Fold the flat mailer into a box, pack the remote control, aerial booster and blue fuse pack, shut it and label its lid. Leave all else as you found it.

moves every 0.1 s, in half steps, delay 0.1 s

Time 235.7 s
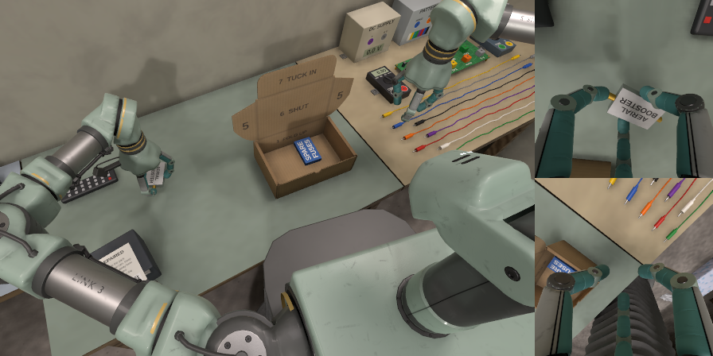C558 R587639391500600500560500420044t500470646i526515646m474515646e649580357 L431671359500600500410500543047t500532646i526485646m472484646e409604293

L623468508500488500500e529482557
L632466505500486500500
L638466502500486500500
L639466500500486500500
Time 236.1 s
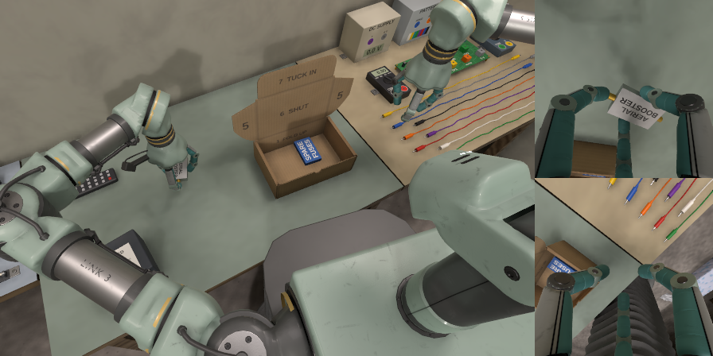C558 R587639391500600500560500420044t500470646i526515646m474515646e649580357 L449666360500600500407500538047t500533646i526485646m472484646e413601301

L638470502500486498500
L639472506500486498500
L638476514500486498500
L639480525500486500500
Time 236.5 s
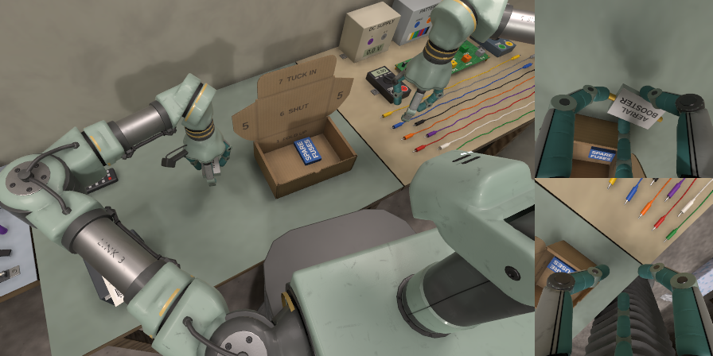C558 R587639391500600500560500420044t500470646i526515646m474515646e649580357 L471662361500600500405500530047t500533646i526485646m472484646e422600314

L635484536500486500500
L631490545500486500500
L627494556500486500500
L622498561502486498500
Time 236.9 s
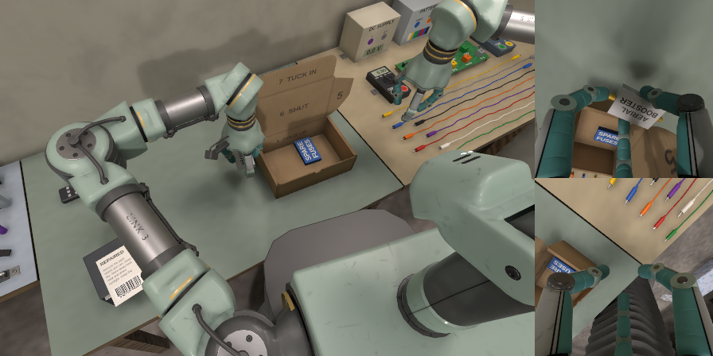C558 R587639391500600500560500420044t500470646i526515646m474515646e649580357 L492660367500600500403500523047t500533646i526485646m472484646e437599328

L609500558502488498500
L593502551502490498500
L575502541502492500500i493505497m510510495
L558504532502492500500
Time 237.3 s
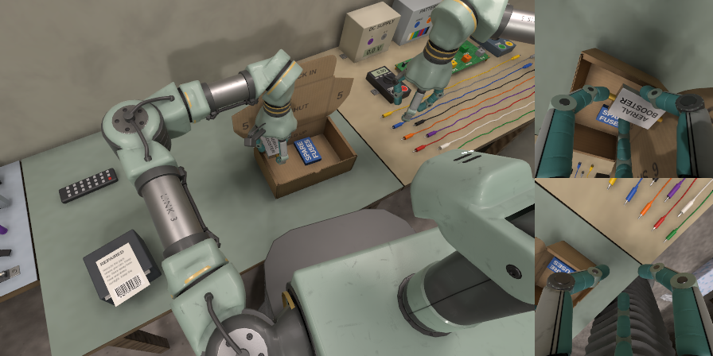C558 R587639391500600500560500420044t500470646i526515646m474515646e649580357 L507660375500600499401500517047t500533646i526485646m472484646e448600336

L544514525
L533524519500496500500
L519538512
L510546506
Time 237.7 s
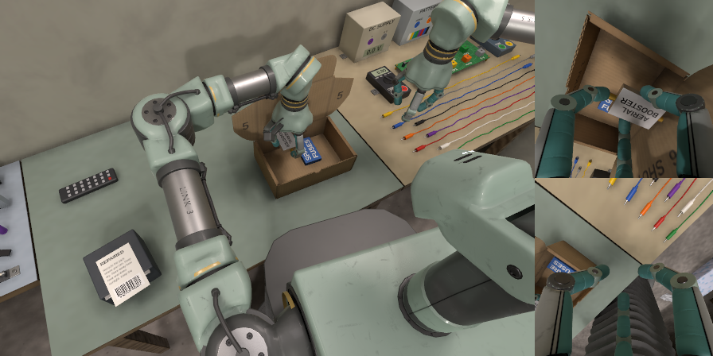C558 R587639391500600500560500420044t500470646i526515646m474515646e649580357 L516662380500600500401500514047t500533646i526485645m472485646e457601341

L502562502
L498576500502500500500
L498582500
L498578500
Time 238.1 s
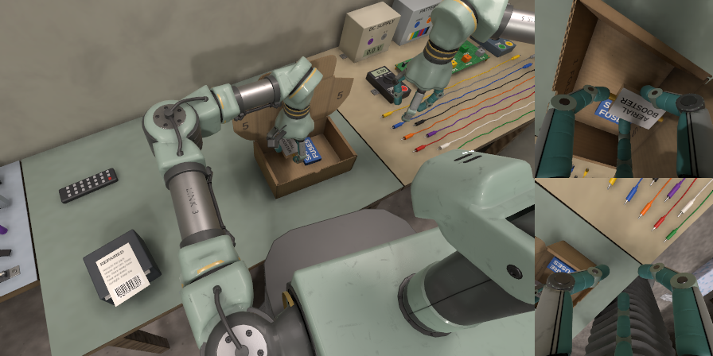C558 R587639391500600500560500420044t500470646i526515646m474515646e649580357 L517673381500600500401500513047t500533646i526485645m472485646e459610342

L498564498
L498548498t499490497i494504498m511508496
L499528496
hold
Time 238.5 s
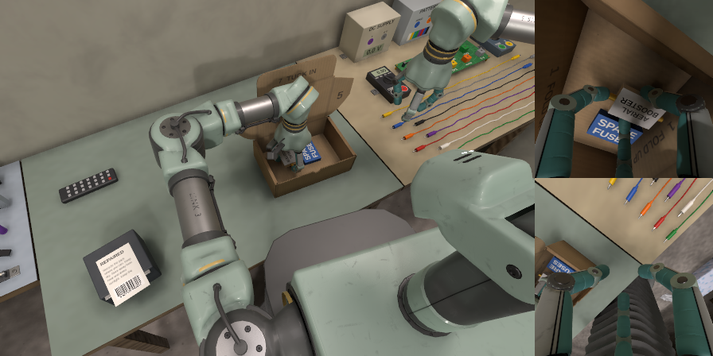C558 R587639391500600500560500420044t500470646i526515646m474515646e649580357 L517683382500600500401500513047t500533646i526485645m472485646e459615342

hold
L500500498
hold
hold
Lt500495499i497502499m505504498
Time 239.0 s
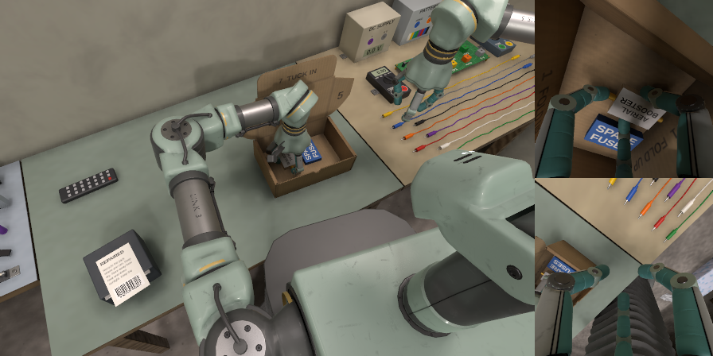C558 R587639391500600500560500420044t500470646i526515646m474515646e649580357 L517684382500600500401500513047t500533646i526485646m472484646e459616342

Lt500501500i499500500m500501500
Lt500502500i501499500m499499500
Lt500503500i502499500m498499500
Lt500503500i504498500m497498500
Lt500508500i510494500m492496500
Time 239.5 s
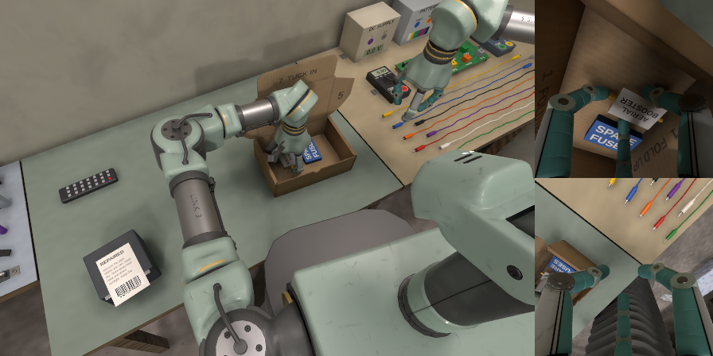C558 R587639391500600500560500420044t500470646i526515646m474515646e649580357 L517684382500600500401500513051t500535646i527485646m471483646e459616342

Lt500510501i512493501m491495501
Lt500510501i512493501m490494501
Lt500507500i510494501m492495501
Lm493496501
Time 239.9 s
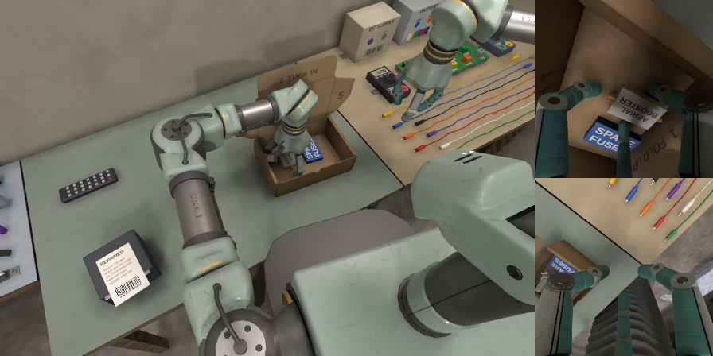C558 R587639391500600500560500420044t500470646i526515646m474515646e649580357 L517684382500600500401500513073t500546647i538478646m462478646e459616342

Lt500499500
Lt500496501
Li502499501m497499501
Lt500497500i501500501m498499501
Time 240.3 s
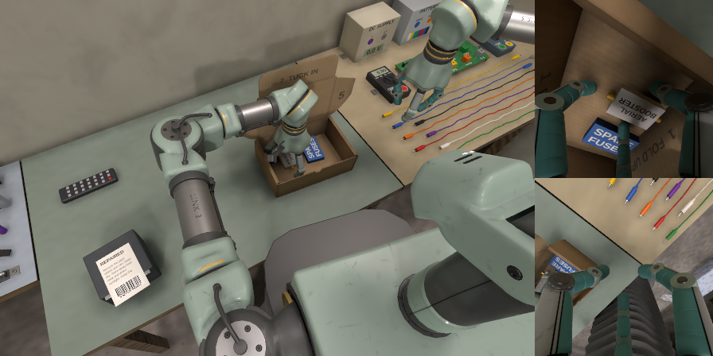C558 R587639391500600500560500420044t500470646i526515646m474515646e649580357 L517684382500600500401500513077t500545647i541476646m460477647e459616342

L499492496i500501500m501500500
L499478496t500497499i497502500m503502500
L497452497t500493499i491505499m509505499
L498420498t500490498i486508498m514508497
L497404497t500502500i499501500m500501500
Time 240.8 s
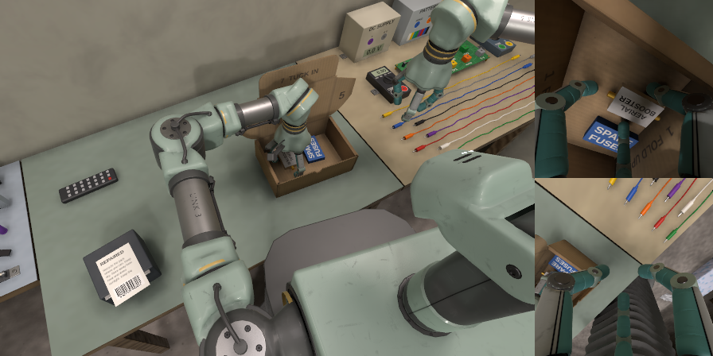C558 R587639391500600500560500420044t500470646i526515646m474515646e649580357 L517681382500600500401500513066t500539646i537479646m464479646e459613342

L500402498t500506501m496498501
L497412495t500512501i510495501m490494501
L490424492t500514500i513493500m487492500
L479440486500504500500i510494500
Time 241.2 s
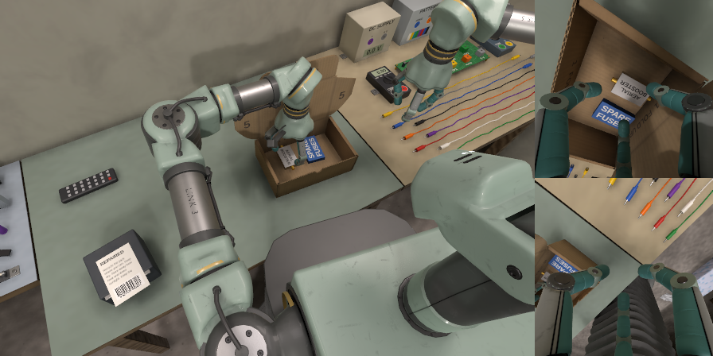C558 R587639391500600500560500420044t500470646i526515646m474515646e649580357 L517668382500600500401500513069t500543647i537479646m463479647e459605342

L465456479500508500500t500507500
L450472470500510500500
L438486462500514500500
L420494454500516500500
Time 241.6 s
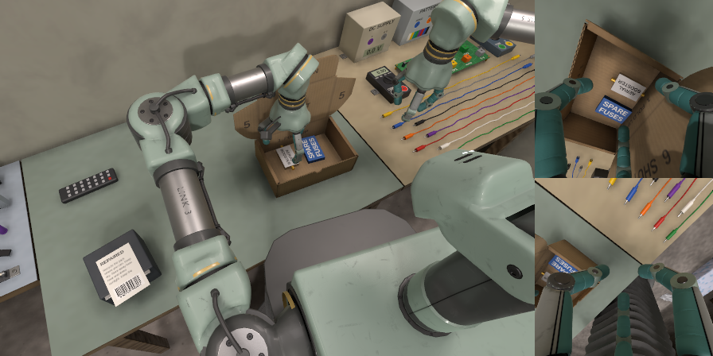C558 R587639391500600500560500420044t500470646i526515646m474515646e649580357 L512660379500600500401500517092t500554646i547473646m453473646e452599338

L402498446500520500500
L385500444500524500500
L371502445498526500500
L364506450498528500500
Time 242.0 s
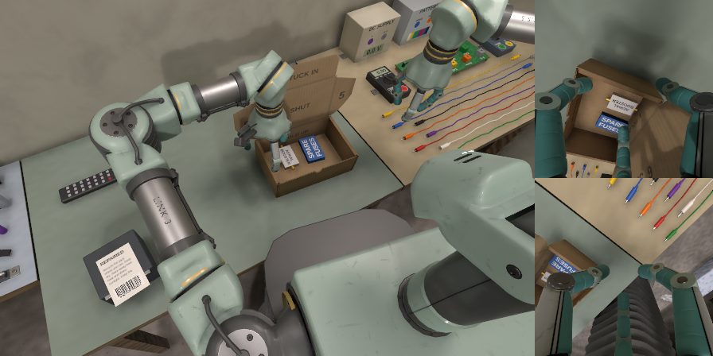C558 R587639391500600500560500420044t500470646i526515646m474515646e649580357 L499660372500600501403500526092t500554646i547473646m453473646e441599332

L360508459498528500500
L358510468500528500500
L357510474500528500500
L356510479500528500500
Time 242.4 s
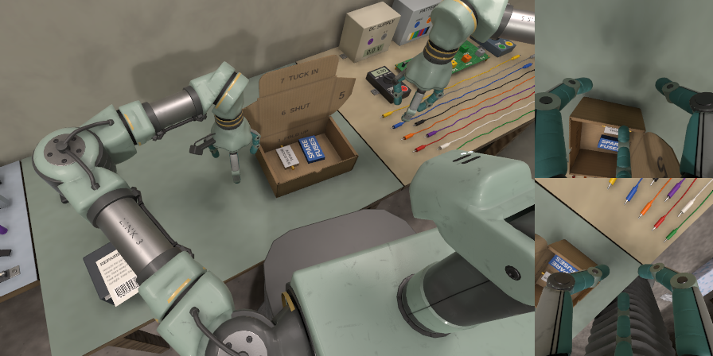C558 R587639391500600500560500420044t500470646i526515646m474515646e649580356 L478661366500600500408500540092t500554646i547473646m453473646e426599318

L355510483500528500500
L355512485500528502500
L355512485500526502500
L355512485500526502500
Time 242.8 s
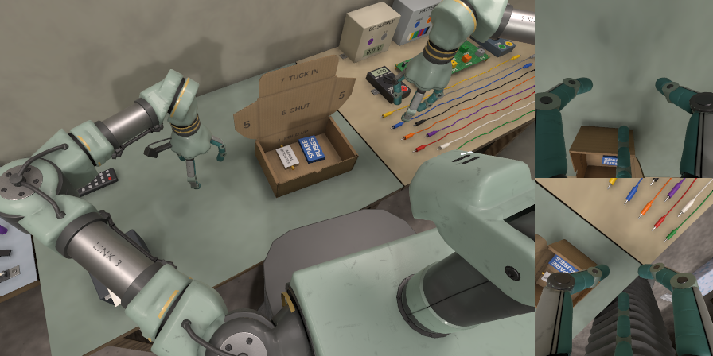C558 R587639391500600500560500420044t500470646i526515646m474515646e649580357 L452663363501600500417500555092t500554646i547473646m453473646e414599302

L355510485500528500500
L356510487500528500500
L356510489500528502500
L355508491500528502500
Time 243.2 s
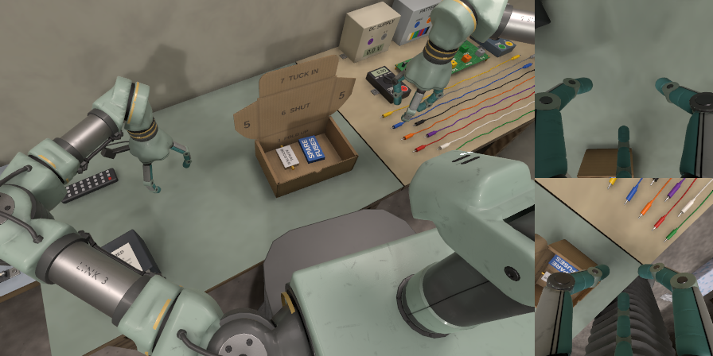C558 R587639391500600500560500420044t500470646i526515646m474515646e649580357 L430665361501600500425501567092t500554646i547473646m453473646e409600293

L355508493500528502500
L356506495500528502500
L357506495500528502500
L366506497500526502500
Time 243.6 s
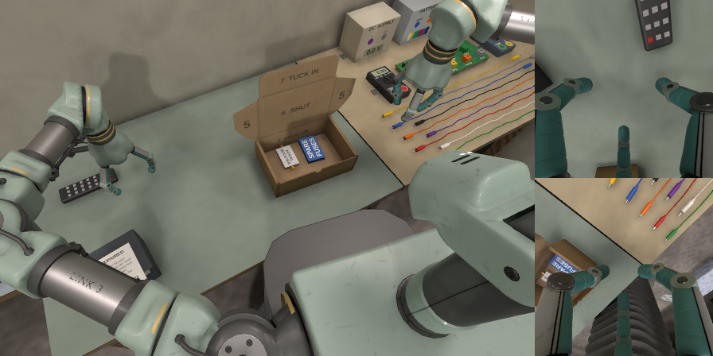C558 R587639391500600500560500420044t500470646i526515646m474515646e649580357 L410667360501600500435501576092t500554646i547473646m453473646e408601290

L381504498500524502500
L399506498500520502500
L413510497500518502500
L432522497500514500500
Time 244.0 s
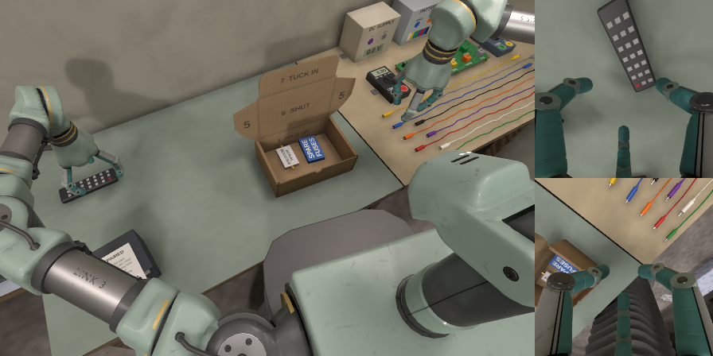C558 R587639391500600500560500420044t500470646i526515646m474515646e649580357 L388669360500600500446500584092t500554646i547473646m453473646e409603293

L451538499500510500500
L469550499
L485554499
L495542497
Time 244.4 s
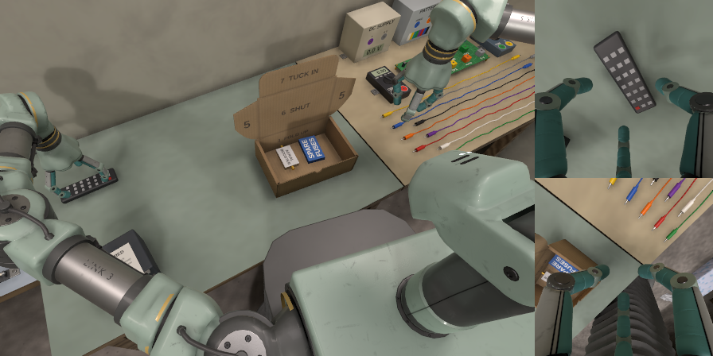C558 R587639391500600500560500420044t500470646i526515646m474515646e649580357 L380675360501600499451501587092t500554646i547473646m453473646e411607298

L500526498
hold
hold
hold
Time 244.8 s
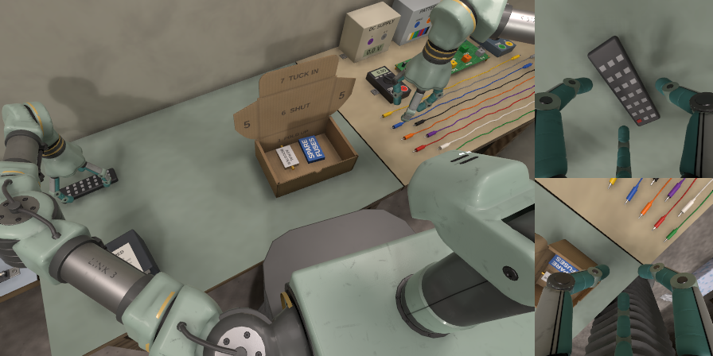C558 R587639391500600500560500420044t500470646i526515646m474515646e649580356 L379679360500600499451501587092t500554646i547473646m453473646e411609298

hold
L503496497
L503498497t500495500i496502500m504502500
L503506497502500502500m505503500
L501516496t500499500i499500500m501501500
L501526496t500496500i494503500m506504500
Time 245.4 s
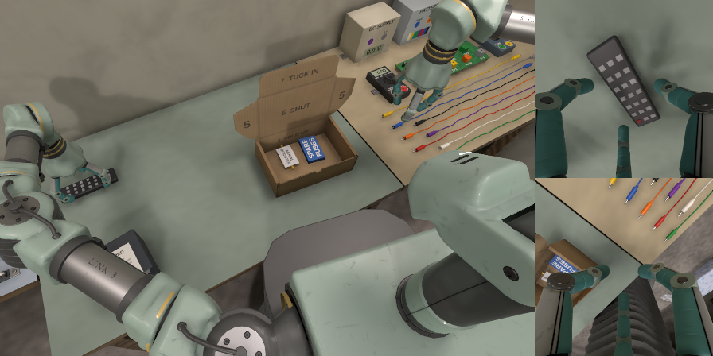C558 R587639391500600500560500420044t500470646i526515646m474515646e649580357 L379680360500600500451500587087t500551647i544474646m455474646e411609298

L499530496t500498500i498501500m501501500
L500522498t500494500i493504500m507504500
Lt500500501i501500500m499500500
Lt500501500m499499500
